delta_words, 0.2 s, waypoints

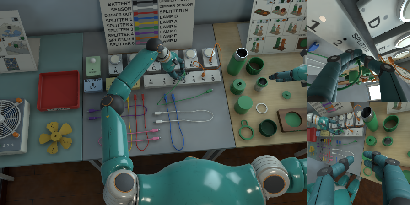R 461 984 498, -50 82 28, 86 44 24, 21, tips 0 -19 145, 12 18 146, -12 19 147. L 133 1214 633, 55 83 -8, 42 -19 89, 0, tips 0 9 144, 12 0 144, -12 -12 147. Base. Camera 1270, 0 93 37, 100 0 0

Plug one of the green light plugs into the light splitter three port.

R right 0 close 1t500500500i500500500 L down 8 tipaway 0t500488494i500504497m500518492 B500500500
